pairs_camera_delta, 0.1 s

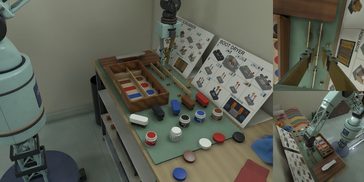R 179 -187 1396, 0 83 56, 92 -21 32, 24. Base. Camera 1525, 0 -83 -56

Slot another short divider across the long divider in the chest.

position x=+0 y=+10 z=+8 rotation rx=+0.0 ry=+0.1 rz=+0.0 | base forward=+0 left=+0 turn_left=+0.0
